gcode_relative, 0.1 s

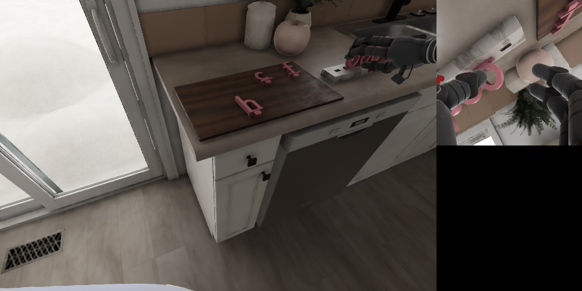R 938 -158 90, 62 63 -47, -36 76 55, 61, tips 0 -43 177, 15 41 178, -15 41 178. Base. Head 22 47. Camera 129 24 403, 63 26 -73, 37 -93 -1

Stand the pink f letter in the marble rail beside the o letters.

G91 G1 X-2.7 Y4.4 Z0.0 A-6.3 B-0.5 C4.8 S61.9
